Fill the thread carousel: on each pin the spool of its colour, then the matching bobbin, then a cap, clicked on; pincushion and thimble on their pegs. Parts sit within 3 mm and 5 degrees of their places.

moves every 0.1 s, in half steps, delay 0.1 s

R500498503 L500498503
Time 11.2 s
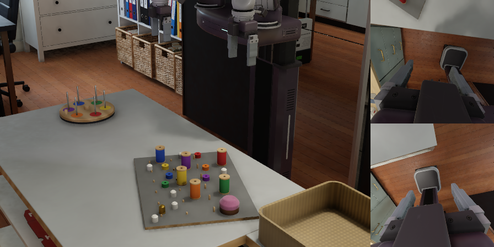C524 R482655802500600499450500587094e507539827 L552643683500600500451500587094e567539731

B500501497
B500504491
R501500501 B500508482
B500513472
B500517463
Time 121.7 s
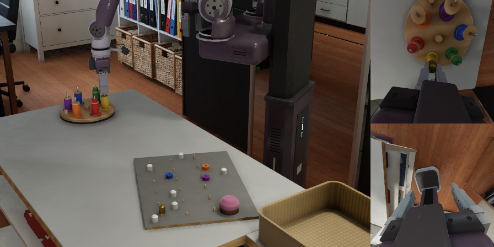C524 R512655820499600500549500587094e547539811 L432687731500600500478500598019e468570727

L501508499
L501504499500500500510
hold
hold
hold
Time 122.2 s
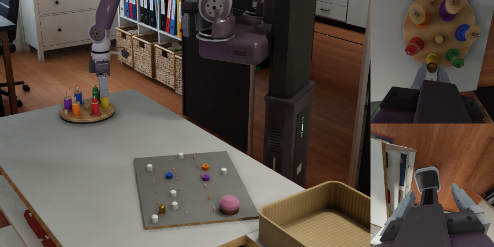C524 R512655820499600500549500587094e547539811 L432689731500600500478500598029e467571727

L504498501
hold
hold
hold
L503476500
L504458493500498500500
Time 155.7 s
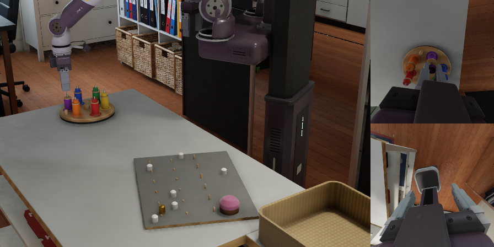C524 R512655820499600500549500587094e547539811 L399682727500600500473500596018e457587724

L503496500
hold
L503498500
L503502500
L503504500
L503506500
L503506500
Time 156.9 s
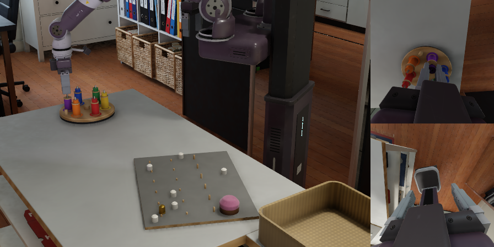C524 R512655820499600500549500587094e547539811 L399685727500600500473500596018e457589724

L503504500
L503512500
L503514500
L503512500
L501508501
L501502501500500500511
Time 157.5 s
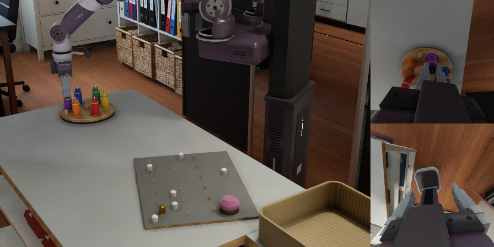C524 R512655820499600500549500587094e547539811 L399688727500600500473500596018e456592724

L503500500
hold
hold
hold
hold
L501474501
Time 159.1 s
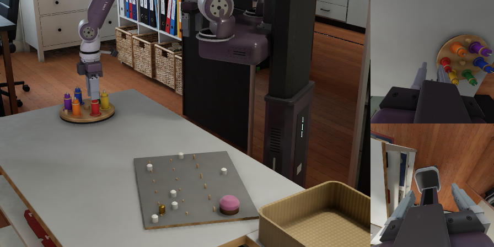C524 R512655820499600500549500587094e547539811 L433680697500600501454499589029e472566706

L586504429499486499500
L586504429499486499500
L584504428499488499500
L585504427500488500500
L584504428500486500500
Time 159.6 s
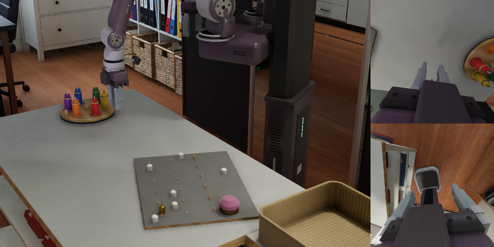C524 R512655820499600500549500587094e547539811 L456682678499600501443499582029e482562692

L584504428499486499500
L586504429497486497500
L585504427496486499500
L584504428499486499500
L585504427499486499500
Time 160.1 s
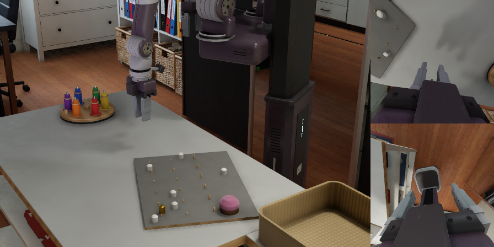C524 R512655820499600500549500587094e547539811 L478683658499600501433499574029e496562677

L584506428499486499500
L584512428499486499500
L581520431499486499500
L572534438499488499500
L559546449499490499500
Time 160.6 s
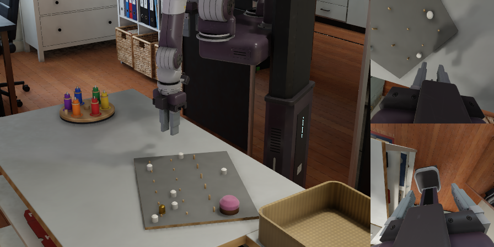C524 R513655820499600500549500587094e547539811 L499689639499600501424499565029e510568663

L537544469
L515534487497498497500
L506520497
hold
hold
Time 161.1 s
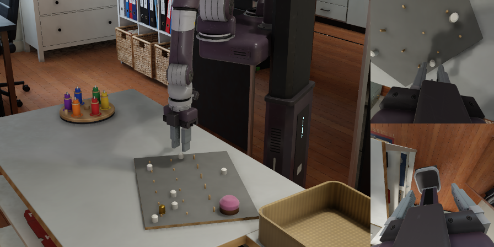C524 R513655820499600500549500587094e547539811 L504697634500600500422500563029e512575658

hold
L500514500
L499528499
L500528500
L501520501
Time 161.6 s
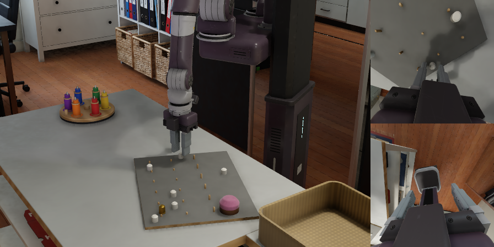C524 R513655820499600500549500587094e547539811 L504701634500600500422500563029e512579657

L502510504
L500502503
hold
L500498500499500501471
hold
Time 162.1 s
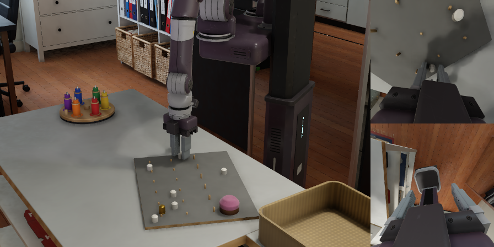C524 R513655820499600500549500587094e547539811 L504703634500600500422500563015e511580656

L501498501
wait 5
L499498501
hold
hold
hold
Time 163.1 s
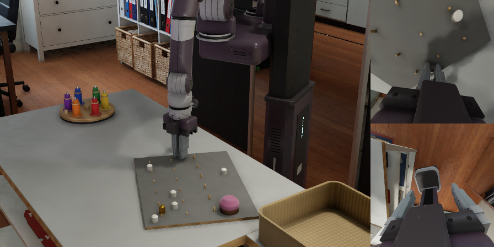C524 R513655820499600500549500587094e547539811 L504703634500600499422500563014e511580656

L496480507
L485462516500502500500
L459456538500508500500
L434462559501512499500
L422470569503512500500
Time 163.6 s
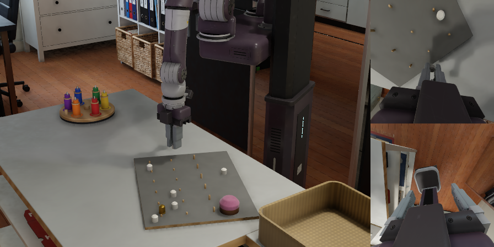C524 R513655820499600500549500587094e547539811 L495695642500600499425501567014e505572663

L419478572501512501500
L419484572501514501500
L417486571501514501500
L416484572501514501500
L417484573501514501500
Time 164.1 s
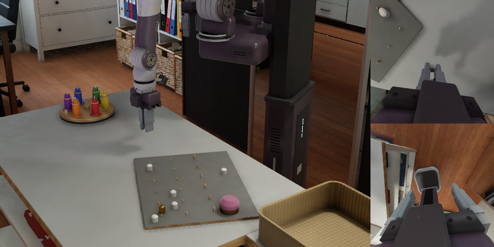C524 R512655820499600500549500587094e547539811 L472690661500600499434501575014e489568678

L419486572501512501500
L417486571501512501500
L419486572501514501500
L417486573501514501500
L417486573503514503500
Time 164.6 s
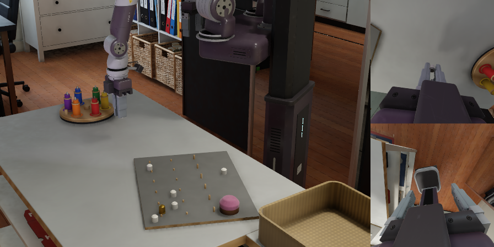C524 R512655820499600500549500587094e547539811 L449686680500600499444501583014e477567694

L416486572503514503500
L417484571501512501500
L419484572501514501500
L417486573501514501500
L417486571501512501500
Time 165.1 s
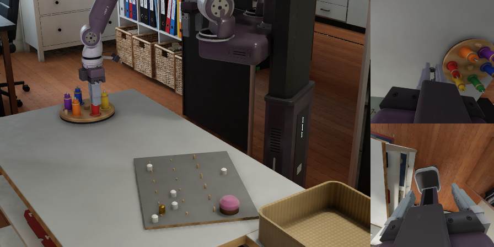C524 R512655820499600500549500587094e547539811 L426683700500600499455501589014e468571708

L423486568501512501500
L431490562501512501500
L449496545501508501500
L470500526501506501500
L486500512
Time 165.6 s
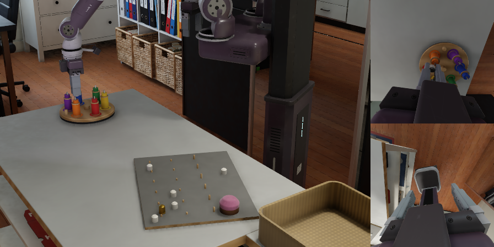C524 R512655820499600500549500587094e547539811 L410681713500600500463500593014e462578716

hold
hold
hold
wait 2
L504498501
hold
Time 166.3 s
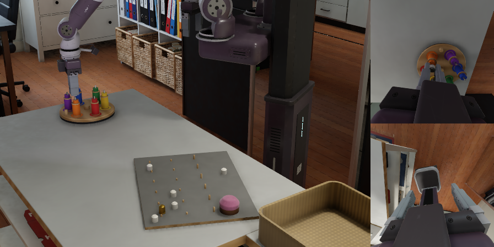C524 R512655820499600500549500587094e547539811 L409681714500600500463500593014e462578716

hold
L503496500
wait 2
L503500500
L503504500499500501500
L503506500
L503506500
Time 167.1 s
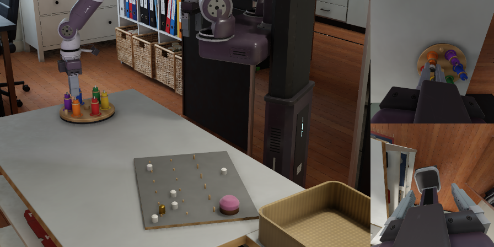C524 R512655820499600500549500587094e547539811 L410682714499600500463500593014e461579716

L501506501
L501506501
L503504500
hold
hold
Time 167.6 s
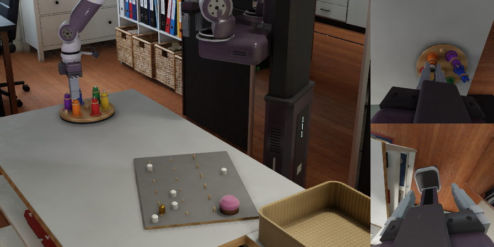C524 R512655820499600500549500587094e547539811 L410684714499600500463500593014e461580716

L503506500
L503516500
L503518500
L503522500
L503524500
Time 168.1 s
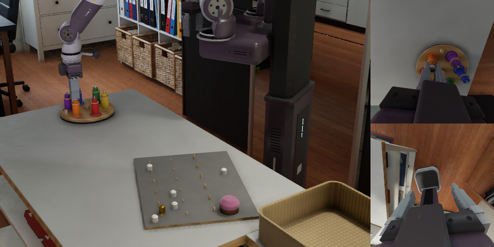C524 R513655820499600500549501587094e547539811 L410685714499600500463500593014e460581716

L503520500
L503514500
L503506500
hold
hold
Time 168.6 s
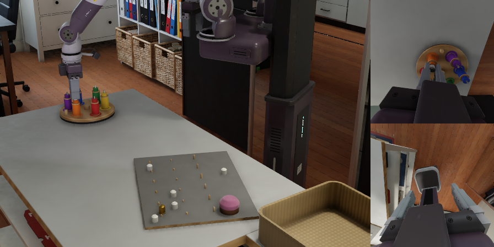C524 R513655820499600500549500587094e547539811 L410685714499600500463500593014e461581716

hold
L503506500500500500509
L503504500
L503500500
L503494500500500500509
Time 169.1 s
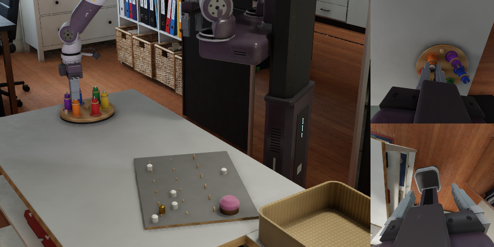C524 R512655820499600500549500587094e547539811 L410685714499600500463500593015e461581716

L503490500
L503486500
L503484500500500500509
hold
hold
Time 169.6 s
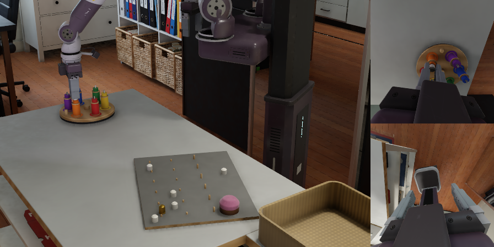C524 R512655820499600500549500587094e547539811 L410684714500600500463500593016e461580716

hold
L503496500500500500510
L503496500500500500509
L503494500
L504478498
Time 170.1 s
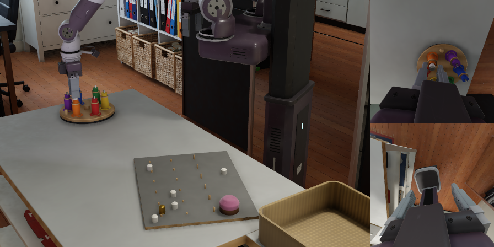C524 R512655820499600500549500587094e547539811 L410683714500600500463500593024e461579716

L512462493500498500505
L542466470500492500500
L570482445500486500500
L584494434500484500500
L587502431499484499500
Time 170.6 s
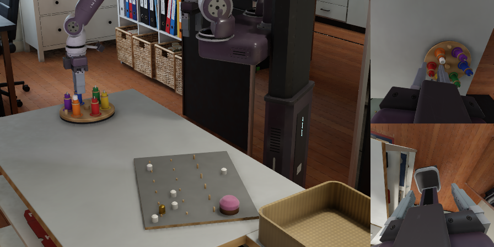C524 R512655820499600500549500587094e547539811 L420677705499600500456499590030e469568710

L588504429499484499500
L588504429499482499500
L587504431499482499500
L590506431500484500500
L590506431500484500500
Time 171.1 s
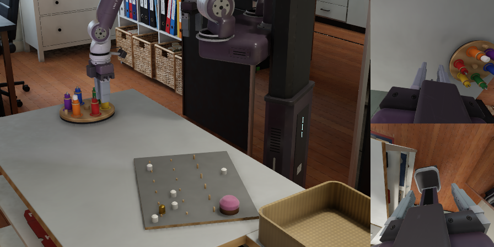C524 R512655820499600500549500587094e547539811 L443679686499600500443499582030e479562697

L588504429499484499500
L587504431499484499500
L587504431500482497500
L588504429499482499500
L588506429499484499500
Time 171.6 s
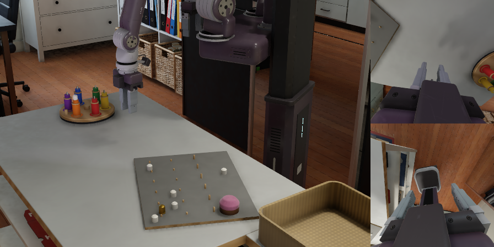C524 R512655820499600500549500587094e547539811 L467680666499600501430499572030e491560683

L588504429499484499500
L587504431499482499500
L588504429499482499500
L588506429499484499500
L588506429497484497500
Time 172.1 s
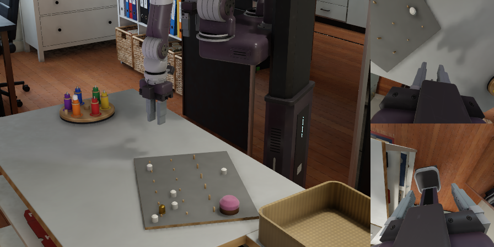C524 R513655820499600500549500587094e547539811 L490682647498600500420498560030e507562670

L588506429498482496500
L587504428499482499500
L588506429499484499500
L588506429499484499500
L588506429499482499500
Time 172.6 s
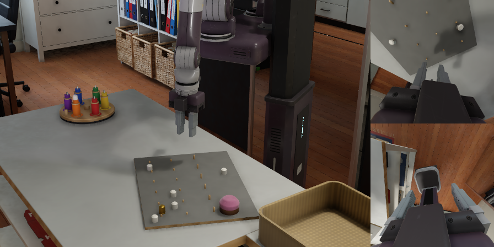C524 R513655820499600500549500587094e547539811 L514684627499600500411499546030e523566659

L586504429499482499500
L583508432500484497500
L566532447500488497500
L546554463499492499500
L523552481
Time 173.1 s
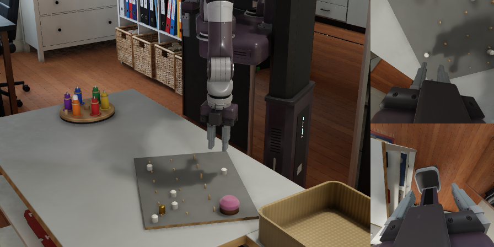C524 R513655820499600500549500587094e547539811 L534689611499600501406499533030e534578650

L507540496
L501520501
L500504503
hold
hold
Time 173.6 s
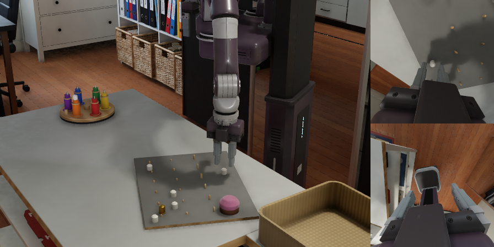C524 R513655820499600500549500587094e547539811 L536696609499600500405499532030e535583649

hold
hold
L499500501
L497500503
hold
hold
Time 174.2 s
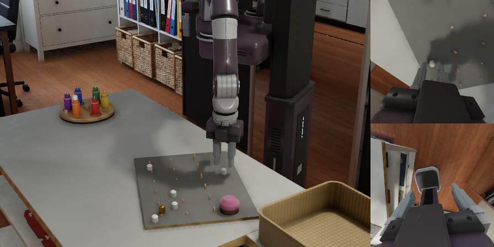C524 R513655820499600500549500587094e547539811 L536697609500600500405500533030e535583649

hold
L500512503499498499500
L500528503
L499528501
L500520500
L501510501
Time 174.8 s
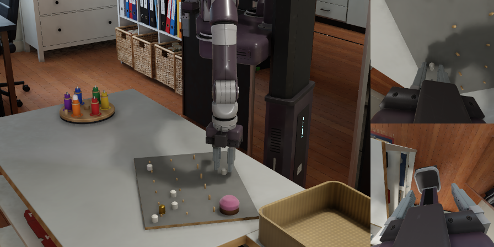C524 R513655820499600500549500587094e547539811 L535702609500600500405500532030e535587647

hold
hold
L499496501500500500470
hold
hold
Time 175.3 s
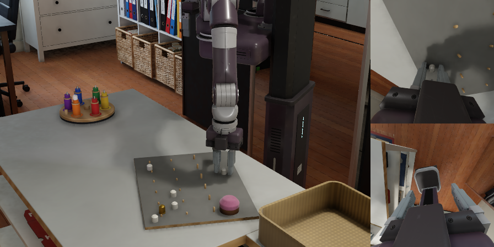C524 R513655820499600500549500587094e547539811 L536703609500600500405500532015e534588647

hold
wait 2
L497478506500502500500
L491460513
L470452535500508500500
L449452557500514500500
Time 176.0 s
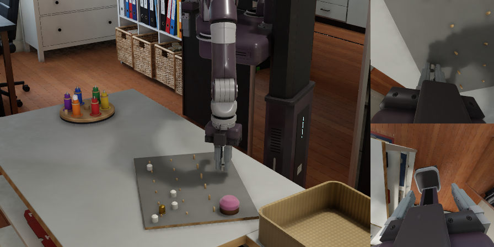C524 R513655820499600500549500587094e547539811 L534697611500600499406500533015e532580650

L434462570500516500500
L427474574501516501500
L426484576503516500500
L427488577503518500500
L426490579501518501500
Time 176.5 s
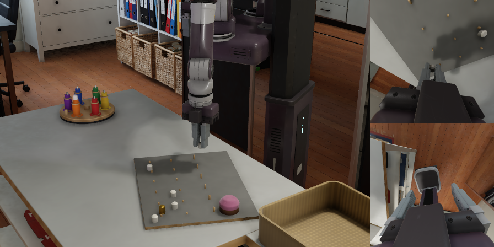C524 R513655820499600500549500587094e547539811 L515690630501600499412501547015e519569660

L426490579501518501500
L426490579501518501500
L426490579501518501500
L427490577501518501500
L427490577503518503500
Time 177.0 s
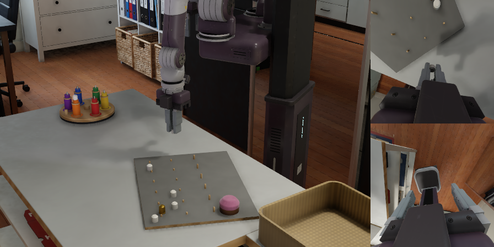C524 R513655820499600500549500587094e547539811 L495687651501600499421501562015e503564672

L427492577503518503500
L426492579501518501500
L426490579501518501500
L427490577501518501500
L427490577501518501500
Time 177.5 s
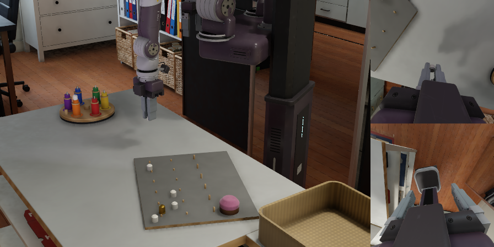C524 R512655820499600500549500587094e547539811 L475685671500600499433501574015e489561687

L426490579501518501500
L427490577501518501500
L427490577501518501500
L426490579503518500500
L427490577503518500500
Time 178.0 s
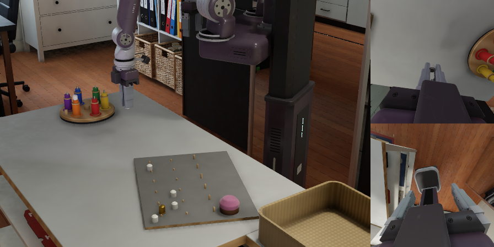C524 R512655820499600500549500587094e547539811 L454683692500600499446501584015e479562703

L427490577501518501500
L429490579501518501500
L427490577501518501500
L427490577501518501500
L427490577501518501500
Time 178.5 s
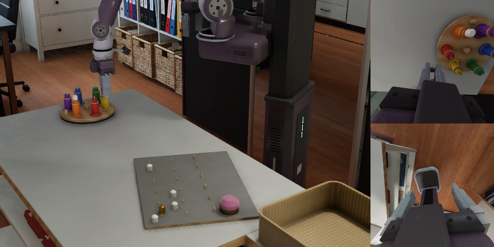C524 R512655820499600500549500587094e547539811 L434680713500600499462501592015e471566717

L427490577501518501500
L427492577501518501500
L427494577501518501500
L432500573501516501500
L440504564501514501500
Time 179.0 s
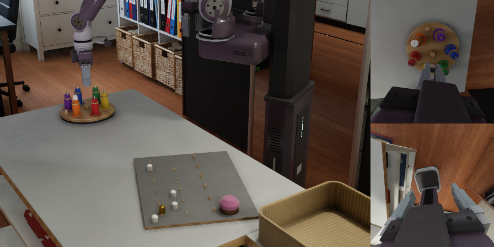C524 R512655820499600500549500587094e547539811 L414679734501600499478501598015e463576729

L459510544501510501500
L478514523501506501500
L492510509
hold
L501498501
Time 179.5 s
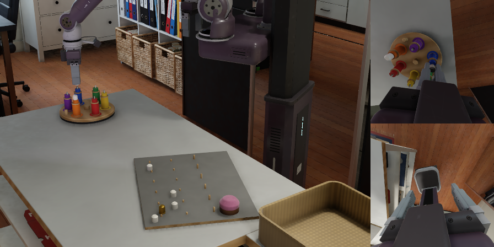C524 R512655820499600500549500587094e547539811 L406681742500600500484500599015e460583733

hold
hold
hold
L504498498
hold
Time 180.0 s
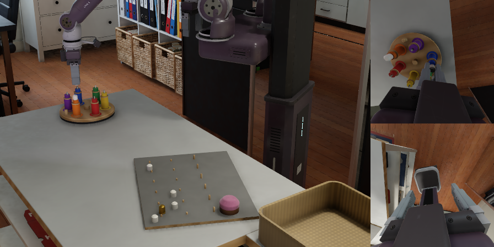C524 R512655820499600500549500587094e547539811 L406681742500600500484500599015e460583733

L504496498
hold
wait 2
L503500503
L504504501
L504506501500502500500
